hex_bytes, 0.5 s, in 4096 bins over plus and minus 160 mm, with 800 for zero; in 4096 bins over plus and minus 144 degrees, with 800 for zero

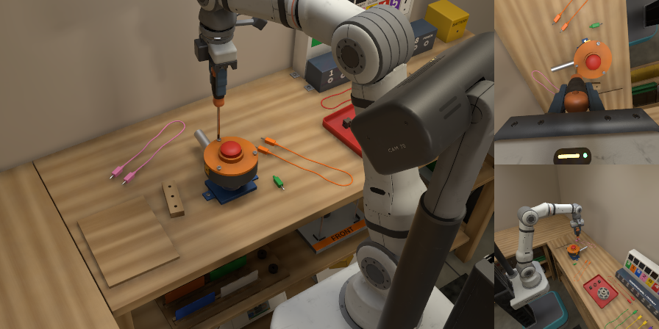R -43 796 1034, 0 100 1, 34 1 -94, 31. Base. Camera 1920, 2 71 71, 100 -2 0

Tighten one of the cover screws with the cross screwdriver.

8037FD82E8008004BECCF800800800
